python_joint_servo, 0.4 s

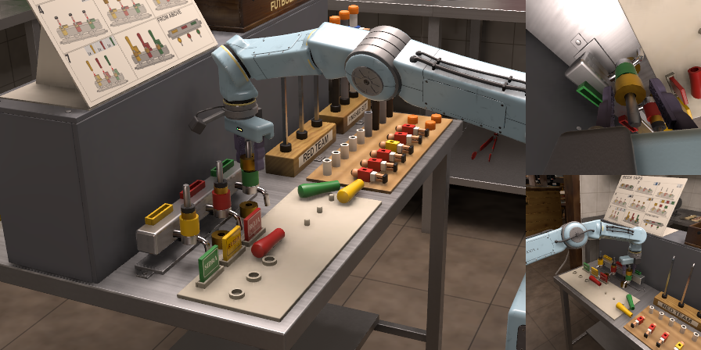R joints 5 74 -22 33 -5 90 70, 770 -128 109, 0 0 -100, -91 41 0, 46. Torso joints 576. Base. Camera 8 1260 741, 42 -82 -39, -89 -44 -4
arm.servo_j([0.080, 1.285, -0.392, 0.579, -0.080, 1.572, 1.230])
arm.gripper.move(0.046)
torso.move(0.576)
base.move(0.000, 0.000, 0.000)

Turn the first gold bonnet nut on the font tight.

arm.servo_j([0.087, 1.264, -0.272, 0.607, -0.182, 1.532, 0.603])
